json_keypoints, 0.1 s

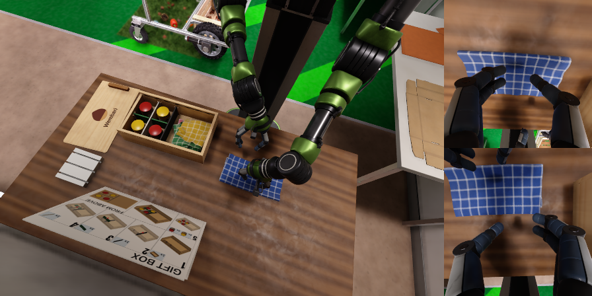R 407 -1 104, 34 0 -94, 7 -100 2, 48, tips 0 -33 145, 12 32 146, -12 32 147. L 529 57 78, 0 -1 -100, 0 -100 1, 39, tips 0 29 146, 12 -28 147, -12 -28 147. Base. Camera 779 -32 813, -41 -8 -91, -34 94 7
{"right": {"points": [365.5, -1.0, 216.3, 404.2, 33.1, 102.8, 409.1, -34.5, 104.4], "thumb": [0.0, -33.0, 145.3], "index": [11.5, 31.9, 146.2], "middle": [-11.5, 31.9, 146.5]}, "left": {"points": [529.4, 57.6, 197.9, 529.0, 27.1, 78.1, 529.2, 86.4, 77.7], "thumb": [0.0, 28.7, 145.7], "index": [11.5, -27.6, 146.5], "middle": [-11.5, -27.8, 146.7]}, "base": [0.0, 0.0, 0.000]}

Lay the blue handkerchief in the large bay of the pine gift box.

{"right": {"points": [367.7, -2.0, 215.7, 406.1, 32.3, 102.1, 411.0, -35.5, 103.6], "thumb": [0.0, -33.3, 145.4], "index": [11.5, 32.2, 146.2], "middle": [-11.5, 31.5, 146.5]}, "left": {"points": [531.0, 56.7, 196.5, 530.4, 26.2, 76.7, 530.6, 85.6, 76.3], "thumb": [0.0, 28.8, 145.7], "middle": [-11.5, -27.8, 146.6]}}
